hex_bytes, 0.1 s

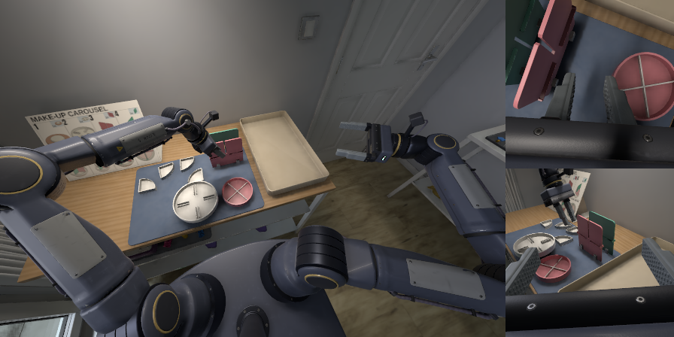R 278 365 385, -93 13 35, 34 -6 94, 110. L -133 510 457, 38 89 24, 54 0 -84, 30. Base. Camera 689, 0 81 59, 100 0 0

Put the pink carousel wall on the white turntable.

8008008008008008000008A97497D97A180B8AFB9B800800800
